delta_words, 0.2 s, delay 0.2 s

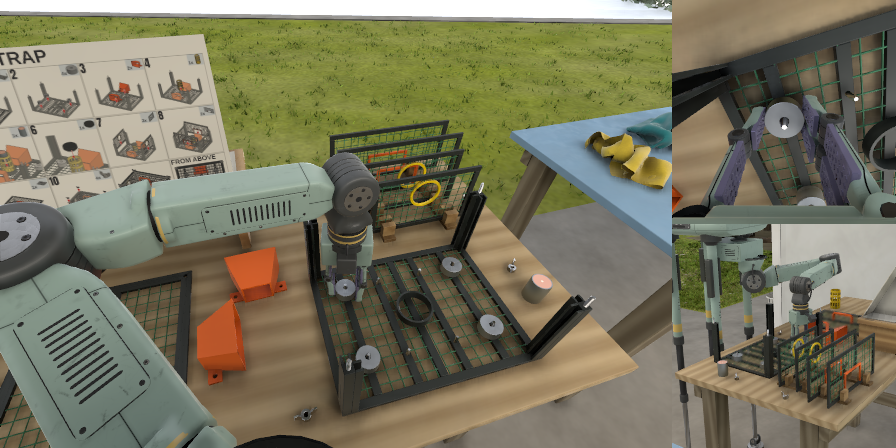R 18 519 365, 0 100 0, 100 0 -3, 38. Base. Head -24 44. Camera 548, 0 69 72, 100 0 0

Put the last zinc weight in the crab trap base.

R up 1 open 16 E499500
